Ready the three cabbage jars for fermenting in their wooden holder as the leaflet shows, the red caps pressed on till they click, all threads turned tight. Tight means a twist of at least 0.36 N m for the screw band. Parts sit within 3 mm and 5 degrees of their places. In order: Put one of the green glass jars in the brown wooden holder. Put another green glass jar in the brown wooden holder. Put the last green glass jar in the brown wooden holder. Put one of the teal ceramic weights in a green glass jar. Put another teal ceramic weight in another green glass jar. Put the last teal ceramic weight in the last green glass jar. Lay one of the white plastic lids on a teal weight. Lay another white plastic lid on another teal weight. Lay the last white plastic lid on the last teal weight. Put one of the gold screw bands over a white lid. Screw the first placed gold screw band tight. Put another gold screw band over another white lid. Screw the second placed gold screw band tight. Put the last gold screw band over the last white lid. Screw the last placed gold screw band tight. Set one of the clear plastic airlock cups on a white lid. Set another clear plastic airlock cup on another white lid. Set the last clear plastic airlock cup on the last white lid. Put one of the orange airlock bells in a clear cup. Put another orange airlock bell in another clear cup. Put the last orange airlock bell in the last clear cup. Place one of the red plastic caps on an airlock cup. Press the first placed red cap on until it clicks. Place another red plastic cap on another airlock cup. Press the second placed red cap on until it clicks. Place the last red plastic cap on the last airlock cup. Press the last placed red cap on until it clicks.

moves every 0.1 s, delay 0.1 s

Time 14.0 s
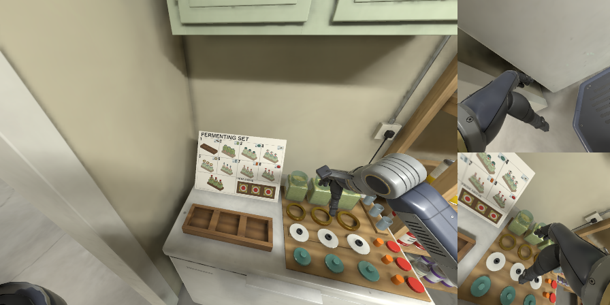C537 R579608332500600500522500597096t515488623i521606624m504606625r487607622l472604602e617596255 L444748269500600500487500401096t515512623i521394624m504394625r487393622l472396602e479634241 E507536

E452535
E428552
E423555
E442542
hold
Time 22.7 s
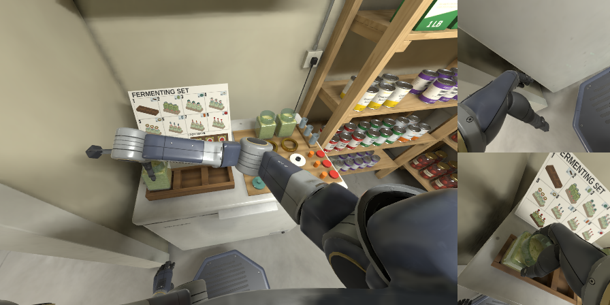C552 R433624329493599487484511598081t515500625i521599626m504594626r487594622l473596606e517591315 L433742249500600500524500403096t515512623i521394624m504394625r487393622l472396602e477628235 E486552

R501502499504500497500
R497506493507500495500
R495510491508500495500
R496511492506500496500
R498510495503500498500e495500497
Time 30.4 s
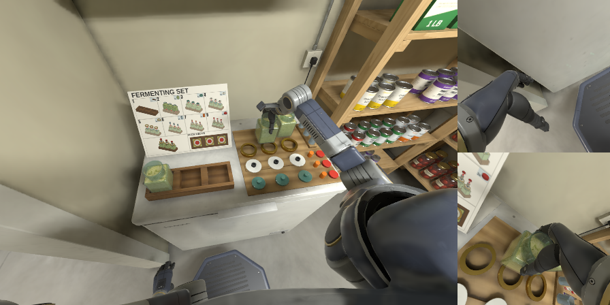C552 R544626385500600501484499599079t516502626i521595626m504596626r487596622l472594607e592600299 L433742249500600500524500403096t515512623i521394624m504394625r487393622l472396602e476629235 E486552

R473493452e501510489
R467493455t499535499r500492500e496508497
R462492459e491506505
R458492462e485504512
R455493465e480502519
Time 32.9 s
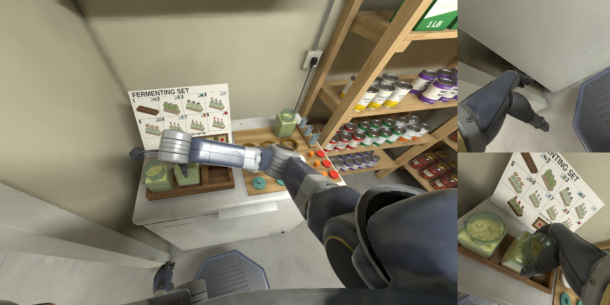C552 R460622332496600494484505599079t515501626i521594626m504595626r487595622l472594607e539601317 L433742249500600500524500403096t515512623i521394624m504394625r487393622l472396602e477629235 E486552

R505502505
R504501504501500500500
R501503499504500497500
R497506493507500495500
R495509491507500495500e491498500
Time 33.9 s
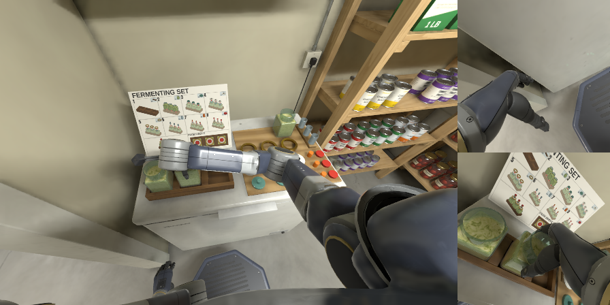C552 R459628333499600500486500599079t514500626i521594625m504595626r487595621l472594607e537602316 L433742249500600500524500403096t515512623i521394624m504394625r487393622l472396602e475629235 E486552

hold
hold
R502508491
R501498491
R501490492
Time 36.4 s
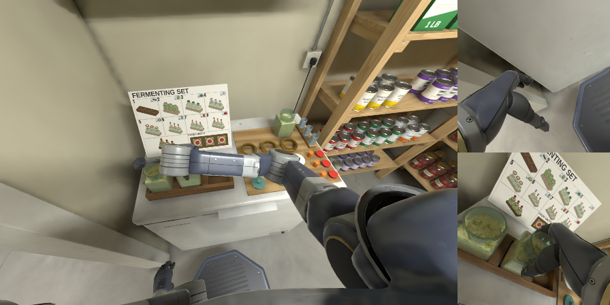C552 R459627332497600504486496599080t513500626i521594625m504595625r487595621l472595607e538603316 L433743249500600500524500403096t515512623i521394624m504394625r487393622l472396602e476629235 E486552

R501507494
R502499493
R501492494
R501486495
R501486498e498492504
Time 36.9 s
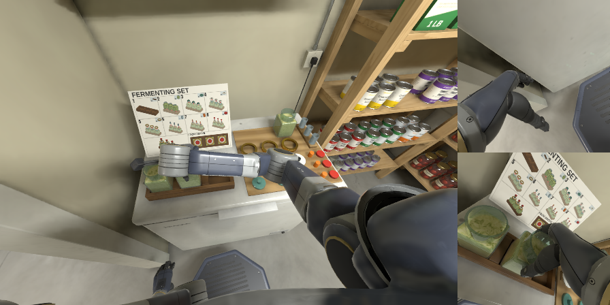C552 R460626330499600503485497599080t515500626i521595625m504595625r487595621l472595607e538603315 L433742249500600500524500403096t515512623i521394624m504394625r487393622l472396602e476628235 E486552

Re500494503
hold
hold
Rt501540498
hold
R500495498499500502500
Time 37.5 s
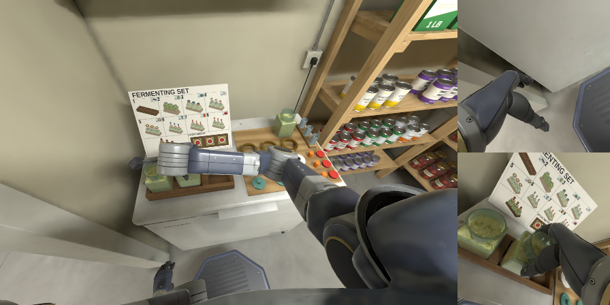C552 R460624330499600504485496599080t515500626i521595625m504595625r487595621l472595607e537601316 L433742249500600500524500403096t515512623i521394624m504394625r487393622l472396602e476629235 E486552

R499492497498500505500
R500494499497500507500
R502500501496500506500
R506503505497500503500t500539498
R509501511
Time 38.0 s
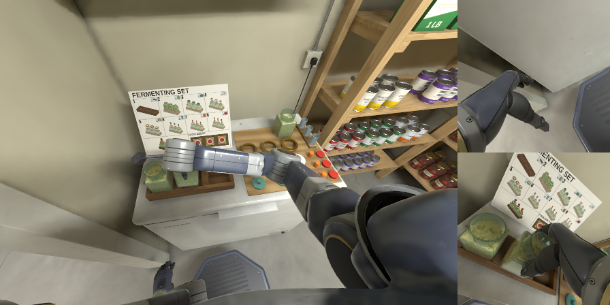C552 R460624330491600499486499599079t514500626i521595625m504595625r487595621l472595607e540604315 L433742249500600500524500403096t515512623i521394624m504394625r487393622l472396602e476629235 E486552

R507501509502500499500
R501505499506500496500
R496509491507500494500
R494512489507500495500e489499500
R495509491506500496500e492499501
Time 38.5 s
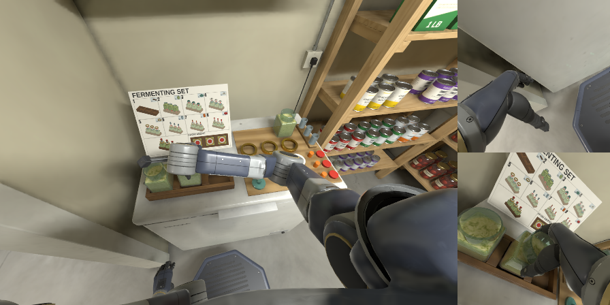C552 R461628332494600505485495599079t515500626i521594625m504595625r487595621l472595607e541605314 L433742249500600500524500403096t515512623i521394624m504394625r487393622l472396602e476629235 E486552

R498502494e495500500
Re499499501
hold
R501497498
R501498498t499539498
R501501498
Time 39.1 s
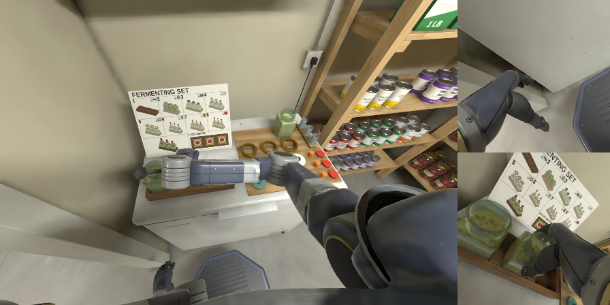C552 R460631331498599510485490598079t514500626i521594625m504595625r487595621l472595607e539605314 L433742249500600500524500403096t515512623i521394624m504394625r487393622l472396602e476629235 E486552

R501502498
R500502498
R500501498
hold
hold
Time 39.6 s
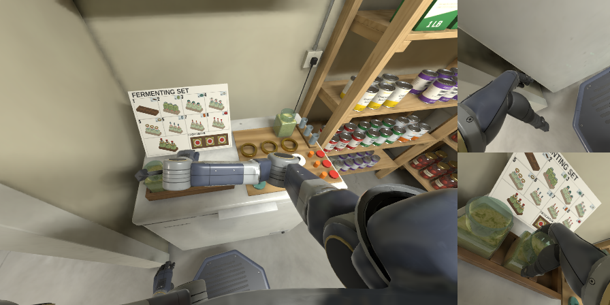C552 R460633331498599510485490598079t514500626i521594625m504595625r487595621l472595607e539606313 L433742249500600500524500403096t515512623i521394624m504394625r487393622l472396602e476629235 E486552

hold
R501499498t499520501i500488501m500496500r500497500
Rt500499500i500499500m500499500r500499500
Rt500499500i500501500m500501500r500501500l500502500
Rt500499500i500502500m500502500r500502500l500502499
Rm500502500r500502500l500502499
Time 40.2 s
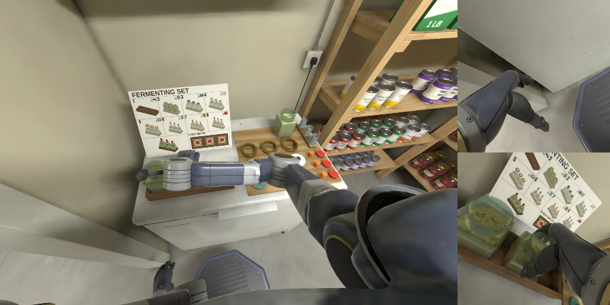C552 R460633331498599510485490598083t514498625i521596625m504596626r487596621l472596607e539606313 L433742249500600500524500403096t515512623i521394624m504394625r487393622l472396602e476629235 E486552

hold
R500495498499500500500
R500485499498500500500
R501470499496500499500t500501500i500499501
R502455500494500498500t500502500i500500501r500501500e487476514
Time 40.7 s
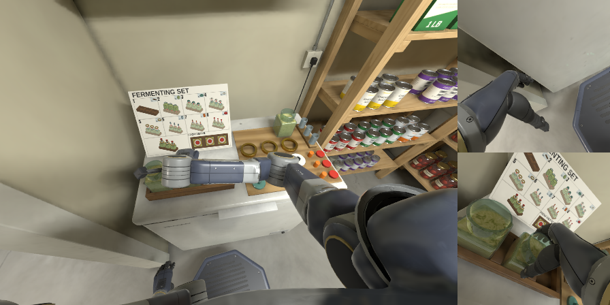C552 R460630331498600508485492599085t514498626i521598625m504598626r487598621l473595607e538605314 L433742249500600500524500403096t515512623i521394624m504394625r487393622l472396602e476629235 E486552

R512456503495500498500t501493498i500508499m500508500r500509500l499510495
R530470508496500499500t501491498l500509496
R546485513t501491498l499507496
R553496516l499503498e548508497
R554501517e552509492
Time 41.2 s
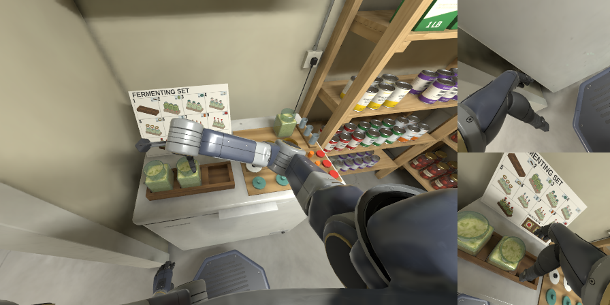C552 R472613334500600500485500599096t515490624i521605624m504606626r487607621l473603603e544598319 L433742249500600500524500403096t515512623i521394624m504394625r487393622l472396602e477629235 E486552

R553502518t500498500l500500501e551510487
R551502519e548509483
R551502521l500499500e545508479
R551502523e542507477
R550502524e537505476
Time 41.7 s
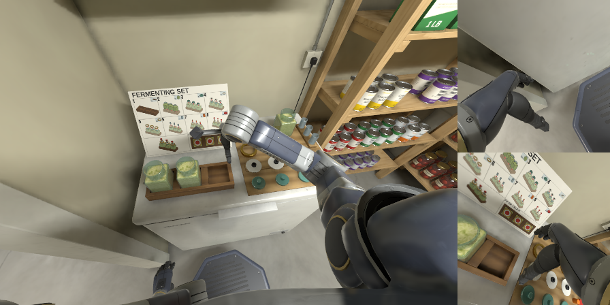C552 R500614345500600500485500599096t515487623i521606624m504606626r487607621l472602603e571604311 L433742249500600500524500403096t515512623i521394624m504394625r487393622l472396602e476629235 E486552

R548502526
R547502528
R546502530
R545501531e519496487
R544501533e517493491
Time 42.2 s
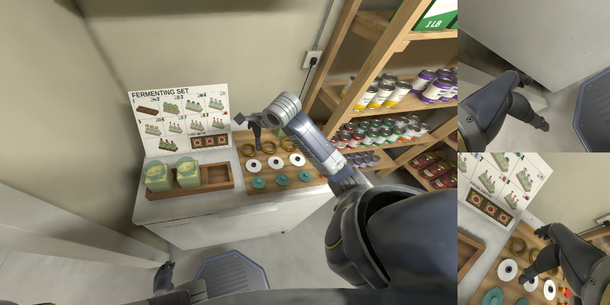C552 R527615360500600500485500599096t515488623i521606624m504606626r487607621l472601604e587606298 L433742249500600500524500403096t515512623i521394624m504394625r487393622l472396602e476629235 E486552

R543501535e512492495
R541502536e509491499
R539502537
R537502539
R536501541
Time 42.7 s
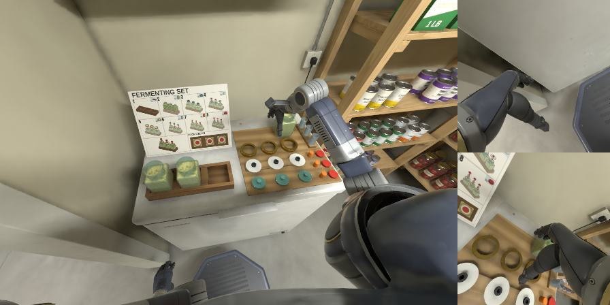C552 R551617380500600499485500599096t515488623i521606624m504606626r487607621l472601604e593601297 L433742249500600500524500403096t515512623i521394624m504394625r487393622l472396602e476629235 E486552

R534501541
R532501541
R525501536e495479519
R517501526
R509500515
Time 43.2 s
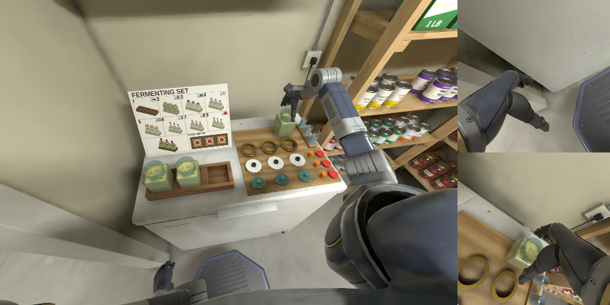C552 R569618402499600499485501599096t515488623i521606624m504606626r487607621l472601604e592591305 L433742249500600500524500403096t515512623i521394624m504394625r487393622l472396602e476629235 E486552

R503499505
hold
hold
hold
hold
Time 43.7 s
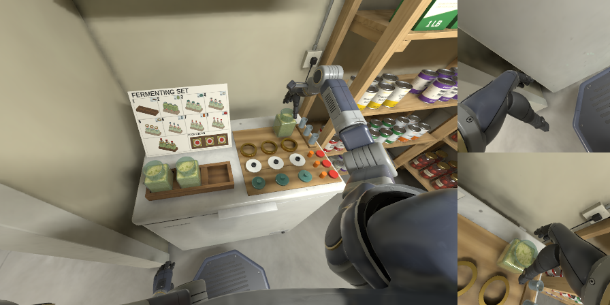C552 R572618407500600500485500599096t515488623i521606624m504606626r487607621l472602604e591589308 L433742249500600500524500403096t515512623i521394624m504394625r487393622l472396602e476629235 E486552

R498499499
R496499499
hold
R498499498
hold
hold
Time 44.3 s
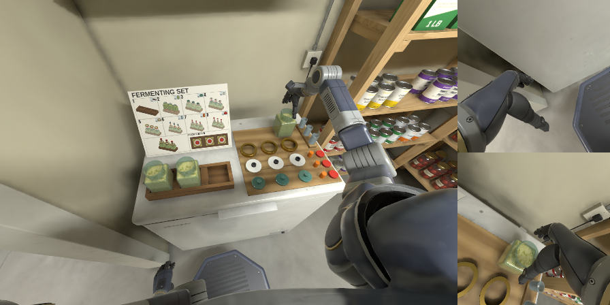C552 R571619407500600500485500599096t515488623i521606624m504606626r487607621l472602604e590589308 L433742249500600500524500403096t515512623i521394624m504394625r487393622l472396602e476629235 E486552

hold
R499500499500499500500
R499507499
R500516499
R501524499
R500528499
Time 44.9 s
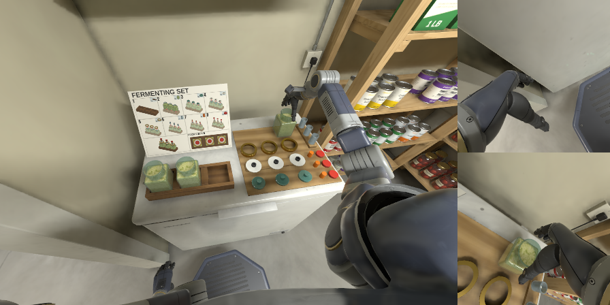C552 R572624407500600500484500599096t515488623i521606624m504606626r487607621l472602604e590591307 L433742249500600500524500403096t515512623i521394624m504394625r487393622l472396602e476629235 E486552

R500525499500499499500
R500519498
R500509498
hold
hold
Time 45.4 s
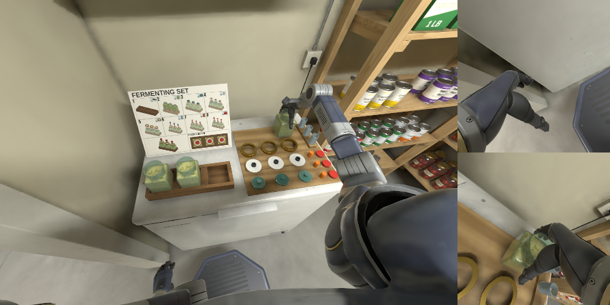C552 R572634407500600500483500599096t515487623i521606624m504606626r487607621l472602603e588596306 L433742249500600500524500403096t515512623i521394624m504394625r487393622l472396602e476629235 E486552

Rt500504502i500496502m500492500r500491500l500492504
Rm500488500r500487500l500489505
Ri500501500m500489500r500487500
Rt500503501i500499500m500502500r500498500l500502499
Rt500519503i500492502m500501500
Rt501537503i499482504m500495500
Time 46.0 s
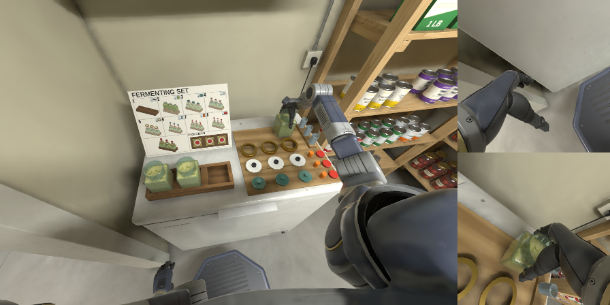C552 R572634407501600500483500599093t515491624i521604625m504596626r487595621l472593608e588596305 L433742249500600500524500403096t515512623i521394624m504394625r487393622l472396602e476629235 E486552

R500500498t501548499i499476504m501489500r501500500
Ri499475503r501498501
R500494498t501542498i499478503m500491500
R500484498r500497500
R496477488i499480502m500489499r500494500
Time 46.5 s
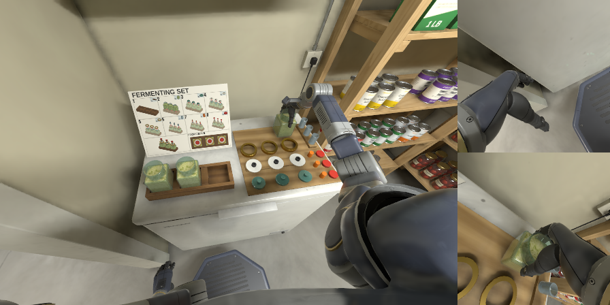C552 R572634406501600499484501599080t515501626i521597627m504595626r488596622l472597606e588596306 L433742249500600500524500403096t515512623i521394624m504394625r487393622l472396602e476629235 E486552

R489476468e515507481
R481484452r500498500e516516472
R476485449
R470489451
R466492454
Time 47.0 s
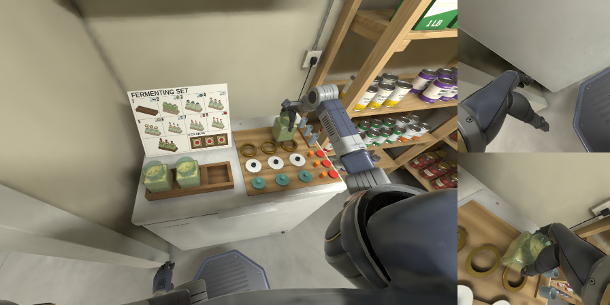C552 R565626389501600500484500599079t515501626i521596627m504595626r488596621l472597606e594602295 L432742249500600500524500403096t515512623i521394624m504394625r487393622l472396602e475629235 E486552

R463494457
R460493459e495512490
R457493461e493509496
R455492464e491508502
R453493466e488506508
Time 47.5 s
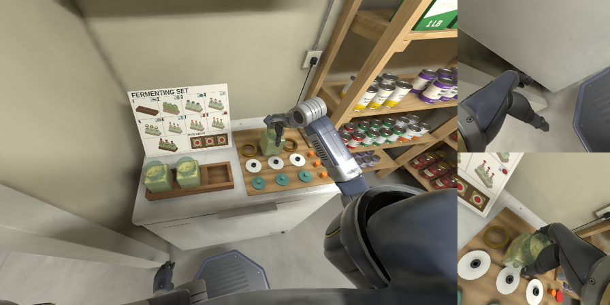C552 R545624366500600500484500599079t515502626i521596627m504595626r488596621l472597606e591611286 L433742249500600500524500403096t515512623i521394624m504394625r487393622l472396602e476629235 E486552

R452493468e485504513
R451493470e483501519
R450494471e480499523
R450494473t503539498m500489500r500496501e475498525
R449495474e470497527
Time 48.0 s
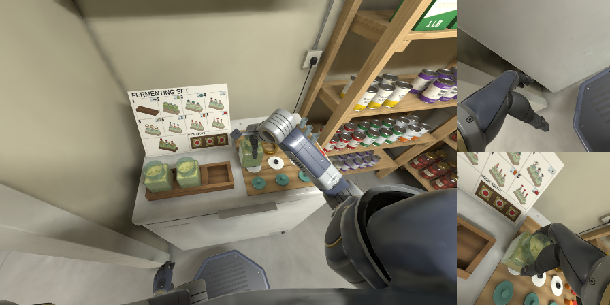C552 R519623350500600500484500599079t515502626i521596627m504596626r488596621l472597606e582613294 L433742249500600500524500403096t515512623i521394624m504394625r487393622l472396602e476629235 E486552

R449496475e466495528
R450497477i500481503r500494500e463494526
R458497481500501500500e466494521
R469497485t501540498r500496500e474496514
R482497491i499480503m500491500r500502500e485498508
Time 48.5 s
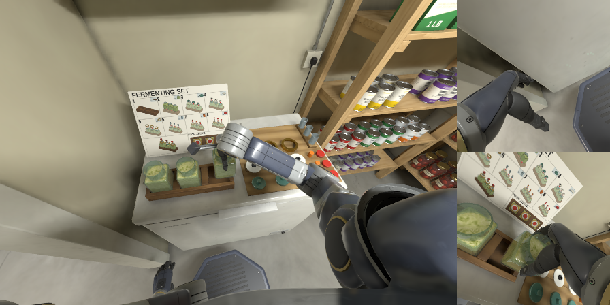C552 R493622338501600500484500599081t516500626i521599626m504594626r488594622l472597606e564611307 L433742249500600500524500403096t515512623i521394624m504394625r487393622l472396602e476629235 E486552

Re495499503
Rr500499500
Rt501540498r500495500
hold
Ri499480503r500500501
